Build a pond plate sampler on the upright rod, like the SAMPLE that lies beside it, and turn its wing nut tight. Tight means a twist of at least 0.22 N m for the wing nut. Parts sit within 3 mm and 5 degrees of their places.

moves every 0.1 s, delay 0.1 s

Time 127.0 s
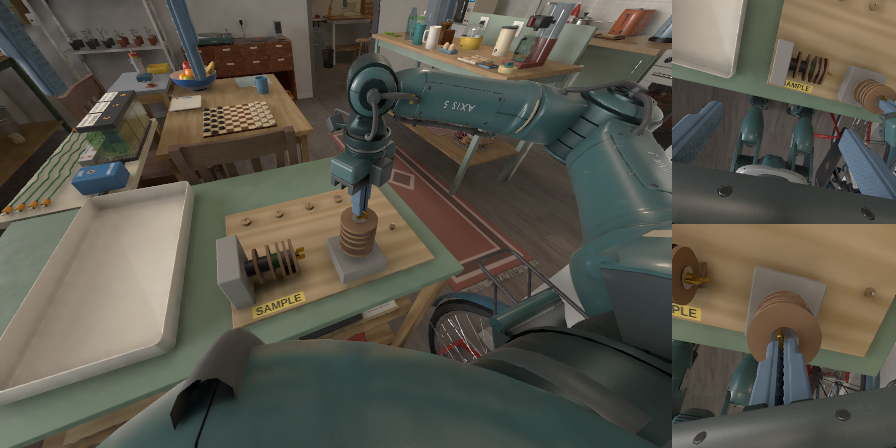C547 R510579335500600500575500566003e583534328 L448518315501600500592499538110e411478252 E478546

R500500500500511500540
R500500500500469500537
R500500500500447500500
R500500499500442500500
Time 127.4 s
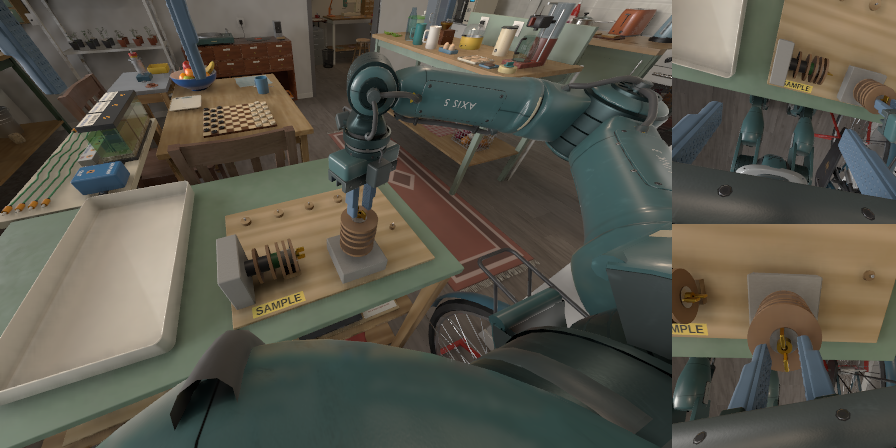C547 R510579335500600500567500574036e583533328 L448517315501600500592499538110e411478252 E478546

R500500500500441500500
R500500500500441500500e499500500
R500500500500442499500
R500500500500442499500
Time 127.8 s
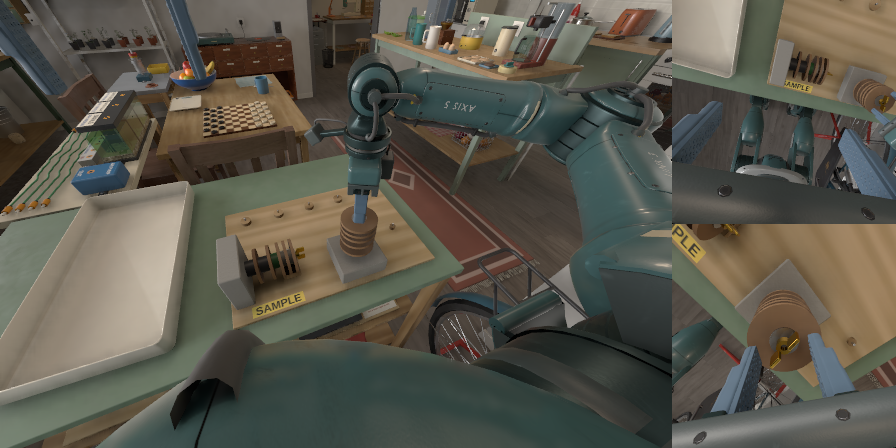C547 R509579335500600500489500599046e583534328 L448517315501600500592499538110e411478252 E478546

R500500500500442500500
R500500500499442500500
R500500500500442499500
R500500500500441499460e500499500
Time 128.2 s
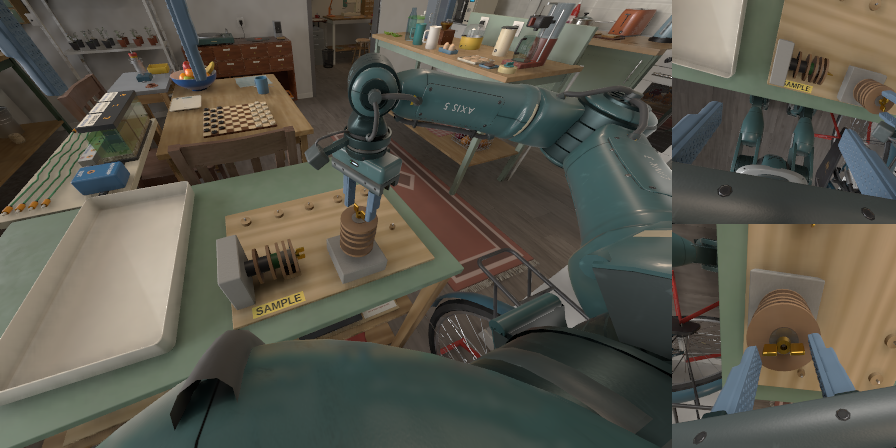C547 R509579335500600500426500567046e583535328 L448518315501600500592499538110e411478252 E478546

R500500500500441500460
R500500500499450500460
R500500500500488500464
R500500500500530500500
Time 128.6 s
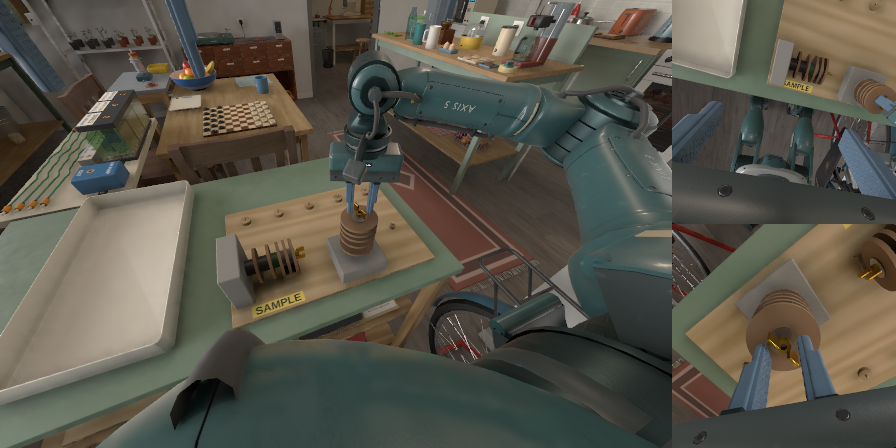C547 R509578335500600500400500500022e583535328 L448517315501600500592499538110e412478252 E478546

R500500500500554500500
R499500500500559500500e501496500
R500500500500558500500
R500500500501558501500
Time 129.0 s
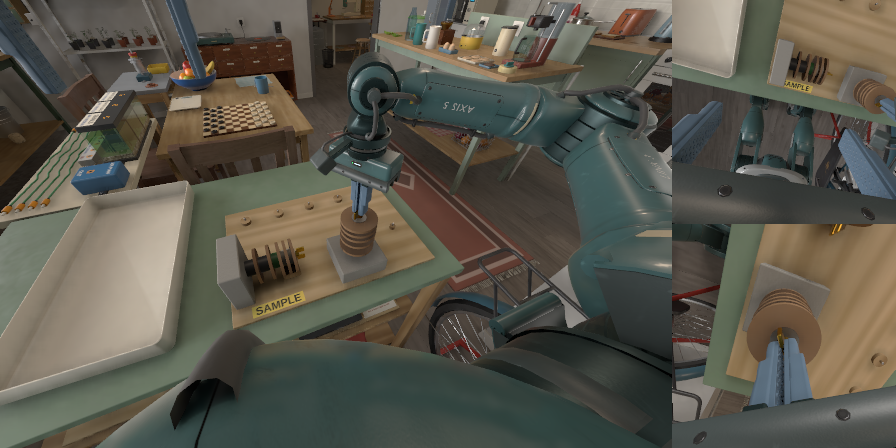C547 R510579335500600500433500574003e583535328 L448518315501600500592499538110e411478252 E478546

R500500500501559500500
R500500500500559500500
R500500500500558501500e501495499
R500500500500558501500
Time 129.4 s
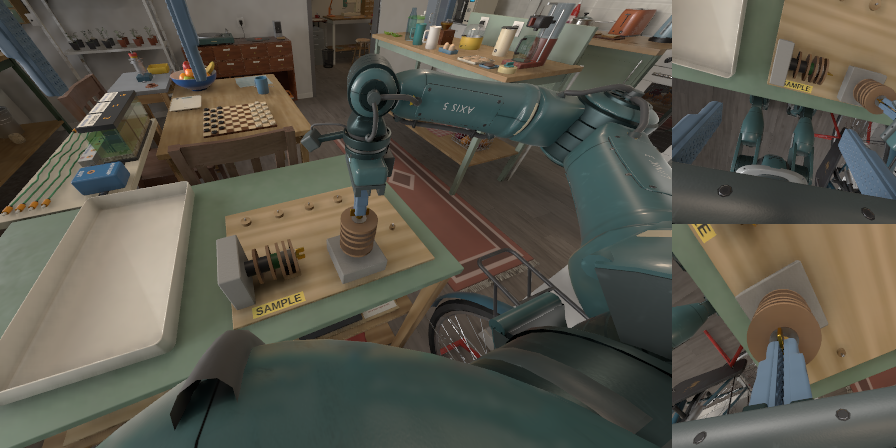C547 R510579335500600500510500599003e583534328 L448518315501600500592499538110e411478252 E478546

R500500500501559500500
R500500500501559501500
R500500500501558501500
R499500500500550501540
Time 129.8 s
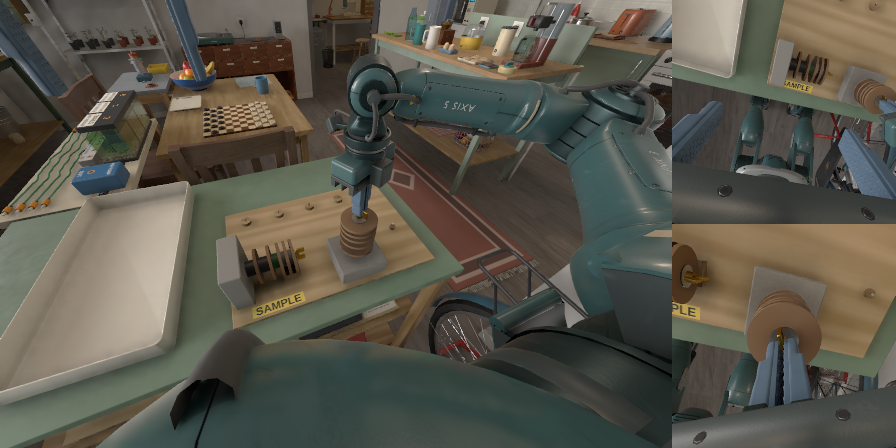C547 R510579335500600500574500567003e583533328 L448518315501600500592499538110e411478252 E478546

R499500500500512500540e500497500
R500500500500470500539
R500500500500447500500
R501500500500442500500
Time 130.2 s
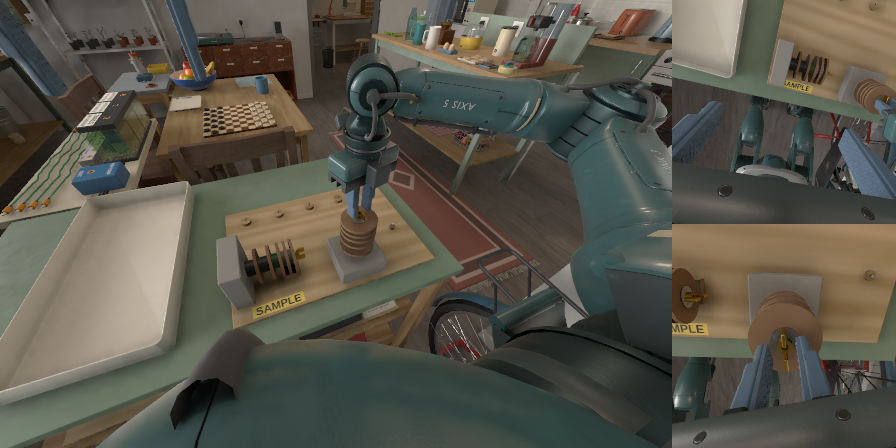C547 R509579335500600500574500567028e583533328 L448518315501600500592499538110e411478252 E478546

R500500500500442500500
R500500500500442500500e499500500
R500500500500441500500
R500500500500441500500
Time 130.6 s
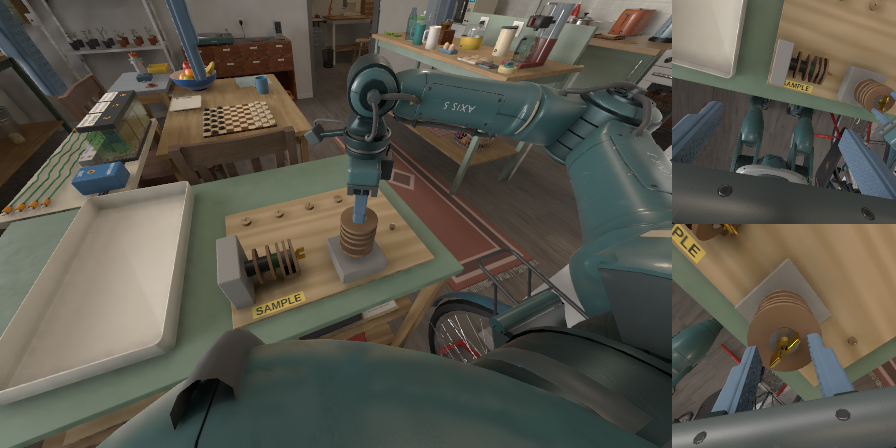C547 R509579335500600500500500600045e583534328 L448517315501600500592499538110e411478252 E478546

R500501500500442499500
R500500500500442499500
R500499500500442500500e499500500
R500500500500442500460
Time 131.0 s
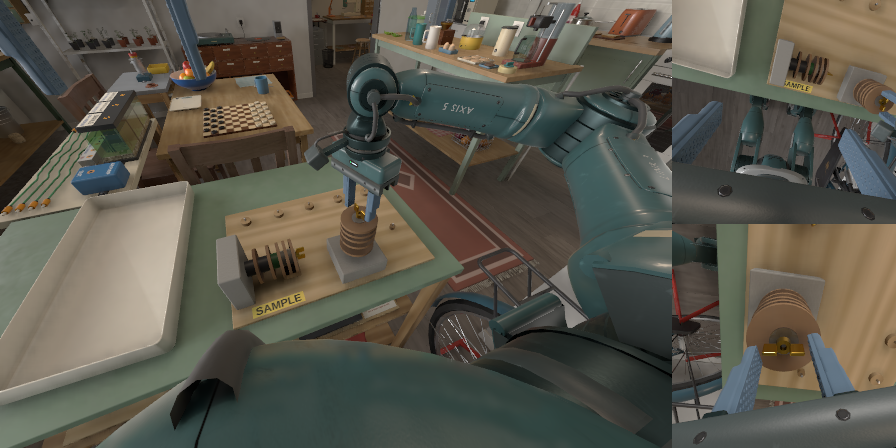C547 R510579335500600500426500567045e583535328 L448517315501600500592499538110e411478252 E478546

R500500500500442500460
R500501500500449499460
R500500500500488500500
R500500500500530500500e499497500
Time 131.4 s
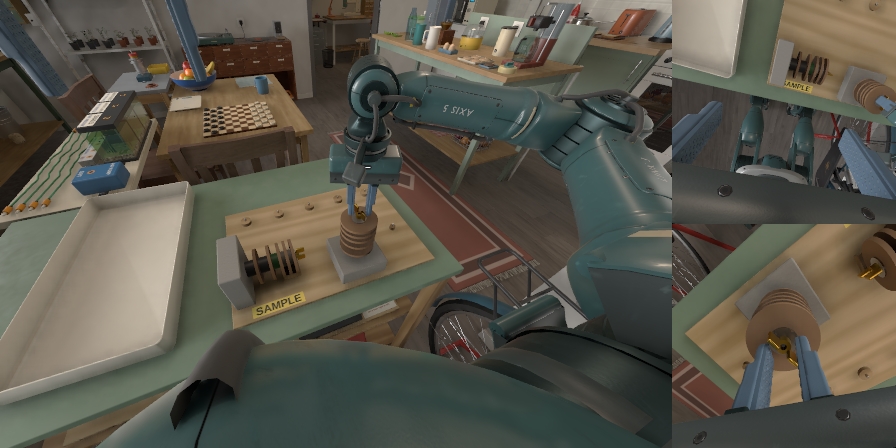C547 R509579335500600500400500500018e583536328 L448518315501600500592499538110e411478252 E478546

R499500500500553501500
R499500500500558500500
R500500500500559501500
R500500500500559501500e501495499
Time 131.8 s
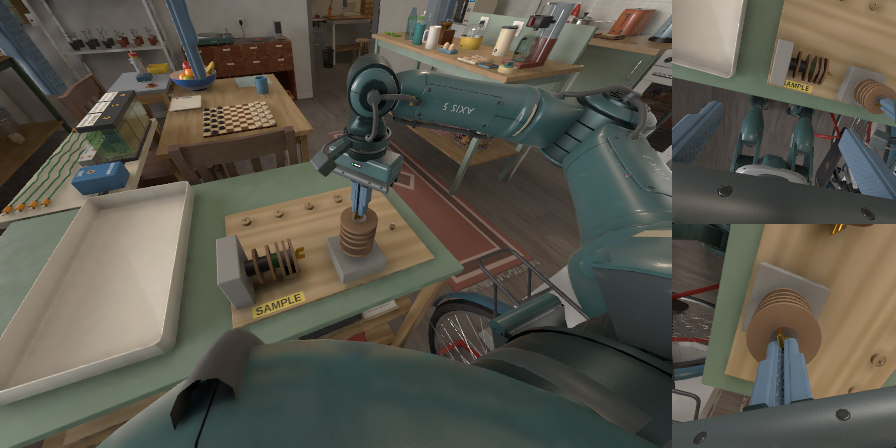C547 R510579335500600500433500574003e583535328 L448517315501600500592499538110e411478252 E478546

R499500500500559501500
R499500500500558501500
R499500500500558501500
R499500500500556501500
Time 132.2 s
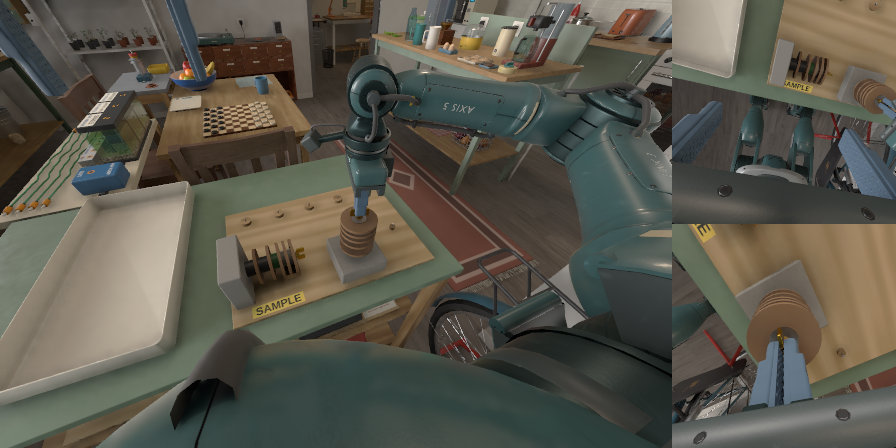C547 R510579335500600500499500600003e583534328 L448518315501600500592499538110e411478252 E478546

R499500500501543501500
R499500500501529501500
R499500500500521501500
R499500500500519501500e501495499
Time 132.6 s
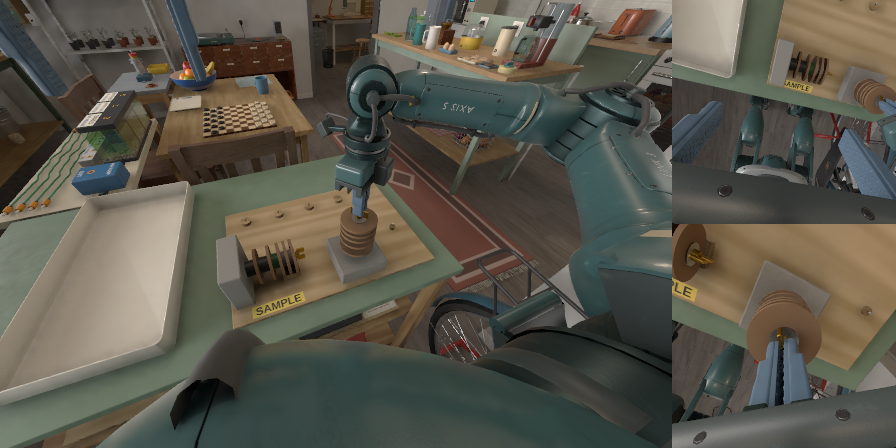C547 R510579335501600500556500583003e583534328 L448518315501600500592499538110e411478252 E478546

R499500500501519501500
R499500500501522501500
R499500500501535501500
R499500500501541501540
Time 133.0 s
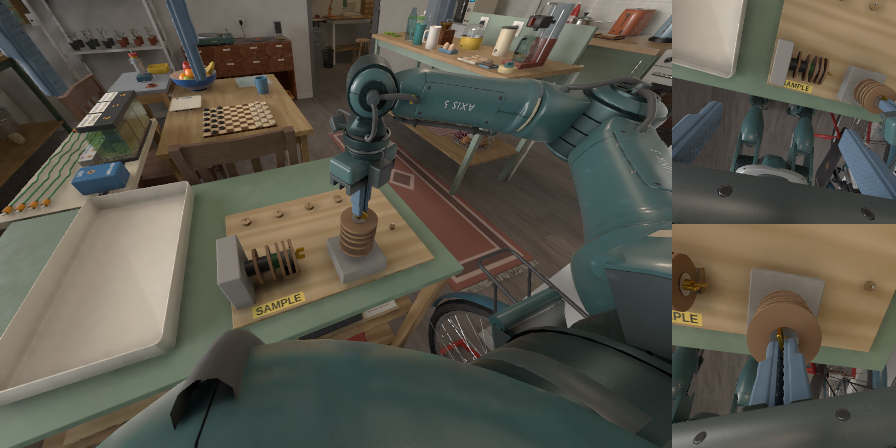C547 R510579335500600500577500564003e583533328 L448518315501600500592499538110e411478252 E478546

R499500500500510501540
R500500500500469500538
R501500500500447500500
R501500500500442500500
